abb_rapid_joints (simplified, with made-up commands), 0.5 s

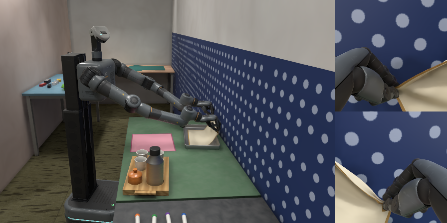R joints 56 11 -38 26 -32 -12 81, 858 -106 116, 54 5 -84, 83 8 55, 0, tips 16 38 124, 24 50 125, 6 49 125, -14 43 56. L joints 59 27 -71 51 -10 -37 97, 833 123 134, 54 5 -84, -84 -7 -54, 0, tips 16 -39 124, 24 -50 125, 6 -46 124, -14 -43 56. Torso joints 666. Base. Camera 722 -1707 736, -11 95 -31, 99 12 2
T_ROB_R: MoveAbsJ [55.6,10.8,-38.4,26.4,-31.9,-12.3,81.1], v10, fine, tool0;
T_ROB_R: g_MoveTo 0.0;
T_ROB_R: Set_thumb [16.3,37.9,124.3];
T_ROB_R: Set_index [23.8,50.4,124.9];
T_ROB_R: Set_middle [5.6,49.4,124.7];
T_ROB_R: Set_ring [-13.5,42.6,56.2];
T_ROB_L: MoveAbsJ [58.7,27.4,-70.6,51.2,-10.3,-37.3,96.7], v10, fine, tool0;
T_ROB_L: g_MoveTo 0.0;
T_ROB_L: Set_thumb [15.9,-39.0,124.2];
T_ROB_L: Set_index [23.7,-49.8,124.7];
T_ROB_L: Set_middle [5.6,-45.9,124.2];
T_ROB_L: Set_ring [-13.6,-43.3,56.1];
Set_torso [665.9];
Set_base [0.0,0.0,0.0];

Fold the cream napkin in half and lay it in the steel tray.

T_ROB_R: MoveAbsJ [46.0,17.9,-46.1,45.5,-17.8,-22.3,72.8], v200, fine, tool0;
T_ROB_R: Set_thumb [18.3,51.8,119.9];
T_ROB_R: Set_index [22.8,42.8,122.0];
T_ROB_R: Set_middle [5.6,44.5,122.2];
T_ROB_R: Set_ring [-13.4,42.3,56.4];
T_ROB_L: MoveAbsJ [52.5,32.9,-72.9,65.2,-9.5,-44.4,97.7], v200, fine, tool0;
T_ROB_L: Set_thumb [17.6,-51.6,119.9];
T_ROB_L: Set_index [22.8,-41.6,122.0];
T_ROB_L: Set_middle [5.6,-41.9,122.4];
T_ROB_L: Set_ring [-13.4,-43.3,56.1];
Set_torso [667.0];
Set_base [-0.1,0.0,0.0];
